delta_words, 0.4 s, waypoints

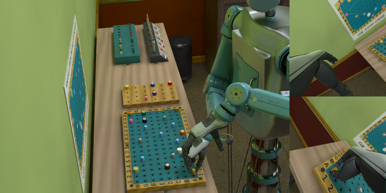R 116 1134 1348, -6 100 -3, -91 -6 -41, 4, tips 15 33 124, 16 58 125, 7 45 64. L 127 861 1104, 0 100 0, 97 0 25, 96, tips 15 12 123, 21 -106 124, 4 -106 125. Base. Camera 1189, -3 51 86, 100 6 0

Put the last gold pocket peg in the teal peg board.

R down 8 close 4t501507498i501494498m500500500 L right 0 B500500500
